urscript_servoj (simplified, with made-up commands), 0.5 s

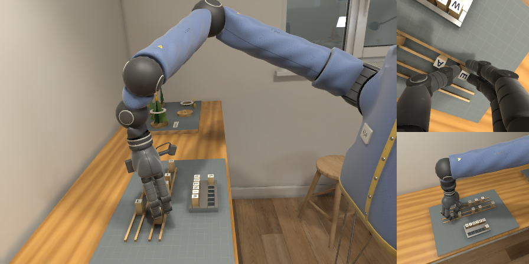R joints 117 13 -113 96 -69 33 58, 725 66 76, -14 5 -99, -42 90 10, 9, tips 0 -16 177, 15 14 177, -15 18 178. Torso joints 490. Base. Camera 558 710 543, 7 -93 -37, -100 -5 -6
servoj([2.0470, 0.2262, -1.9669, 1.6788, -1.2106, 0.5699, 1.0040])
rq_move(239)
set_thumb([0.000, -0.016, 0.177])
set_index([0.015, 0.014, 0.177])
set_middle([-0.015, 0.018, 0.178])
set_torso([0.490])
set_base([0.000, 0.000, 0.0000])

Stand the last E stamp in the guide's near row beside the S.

servoj([2.0719, 0.4021, -1.8499, 1.8814, -1.2421, 0.5198, 1.6068])
rq_move(255)
set_thumb([0.000, -0.014, 0.176])
set_index([0.015, 0.013, 0.177])
set_middle([-0.015, 0.014, 0.177])
set_base([0.000, 0.000, 0.0001])
